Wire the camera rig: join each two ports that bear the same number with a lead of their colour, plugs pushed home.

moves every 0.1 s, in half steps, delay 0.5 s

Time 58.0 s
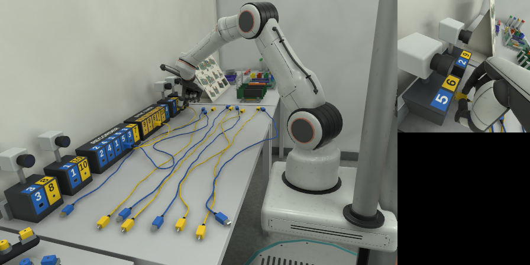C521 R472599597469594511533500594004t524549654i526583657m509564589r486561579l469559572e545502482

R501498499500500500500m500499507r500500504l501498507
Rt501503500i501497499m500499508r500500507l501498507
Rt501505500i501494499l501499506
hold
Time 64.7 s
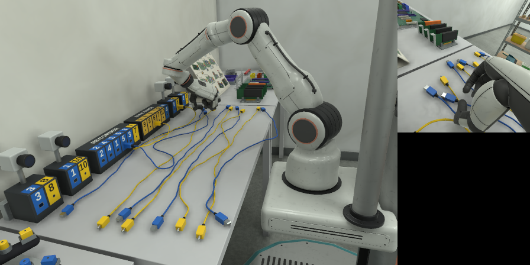C521 R500599583496593538600500510007t525546655i525588657m508561605r486557594l469555585e537506482

R502526515
R502520504
R501512499
hold
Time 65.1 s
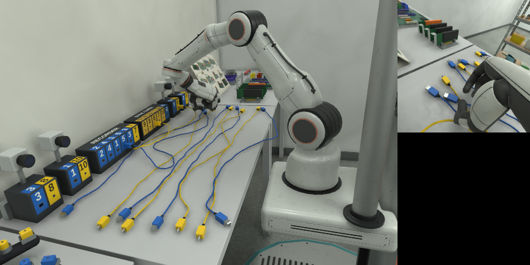C521 R500601586497593537600500509007t525546655i525588657m508561605r486557594l469555585e536508484

hold
Rt499502500i500497500
Rt500504500i501495500
Ri501495500
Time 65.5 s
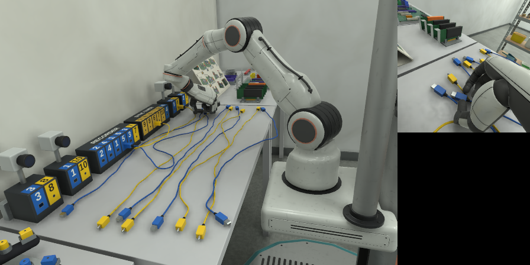C521 R500606590497593537600500508007t525546655i525588657m508561605r486557594l469555585e534512488

Rt500504500i501495500
Ri500495500
Rt500499500i500498499
Rt500504498i500494497m500501498r500500497l501500498
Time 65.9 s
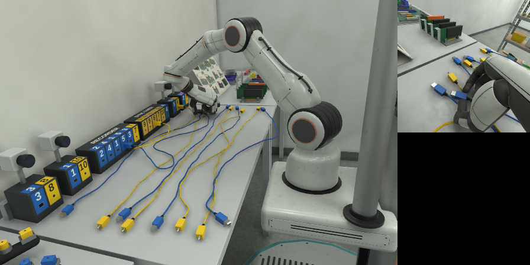C521 R500607590497593537600500508007t525546655i525588657m508561605r486557594l469555585e534512488

Rt500508496i501491495m501500495r500500496l501501496
Rt501509496i502490495r500500496
Rm500500495r500500496l501501496
Rm500500496r500500496l501501497
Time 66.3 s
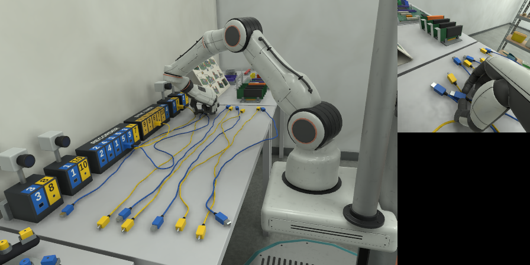C521 R500607590497593537600500508002t525549655i526583658m508561605r486557594l469555585e534512488

Rm500500496r500501496l501501497
Rm500500496r500501496l500501497
R501494499t500510496i501490495m500500496r500501496l500501497
R497474497t501512495i502488494m500500496r499501496l500501497
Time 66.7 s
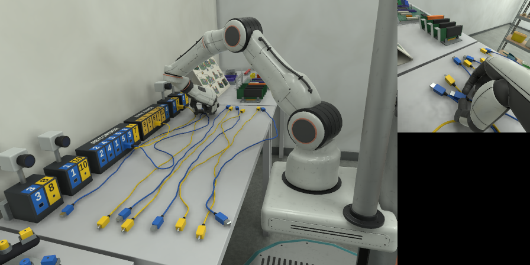C521 R500607590497593537600500508000t525550654i526581656m509561601r486557590l470556581e534512488

R491452495500498500500m500501496r499501496l500501497
R484438491500486500500r499501497l500501497
R479440487499474499500t501512495m500502498r500502498
R479456487499466499500
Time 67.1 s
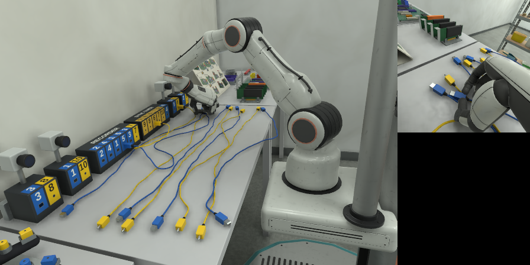C521 R500607590497593537600500508000t525550654i526581656m509562595r486558585l470558577e534512488

R481476488499464499500
R482488490498462496500
R482490490500462497500
R482492490499462499500
